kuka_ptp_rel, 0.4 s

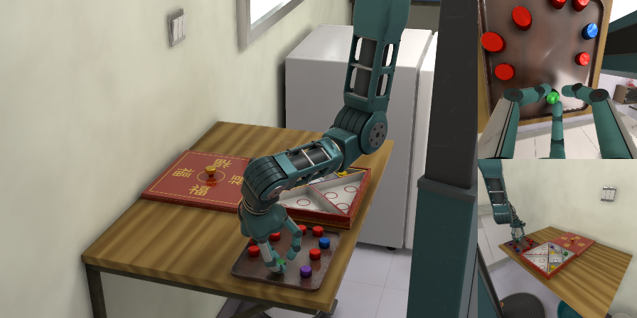R joints -78 3 91 -32 -106 -107, 163 232 33, -22 -29 -93, -97 15 18, 23, tips 0 -21 152, 15 9 149, -19 11 152. Torso joints 804. Base. Camera -495 1176 820, 57 -70 -43, -79 -61 -4

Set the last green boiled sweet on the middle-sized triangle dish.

PTP_REL {A1 6.93, A2 -6.19, A3 15.51, A4 -1.00, A5 -5.45, A6 -0.55}
GRIP(6.6)
SET_thumb({thumb_x 0.0, thumb_y 1.1, thumb_z -0.4})
SET_index({index_x -1.0, index_y -0.9, index_z -0.2})
